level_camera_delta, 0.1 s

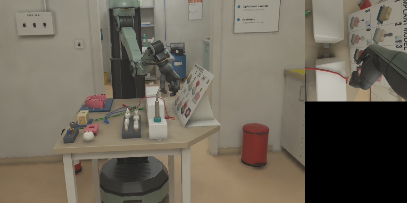R 75 410 1614, -3 84 -54, 68 41 61, 16, tips 22 32 128, 23 81 131, 8 52 90, -13 48 80. Base. Camera 550, -1 26 96, 100 3 0

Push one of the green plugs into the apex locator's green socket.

R475489524509529483501t500500500i500500500m500500500r500500500 B500500500
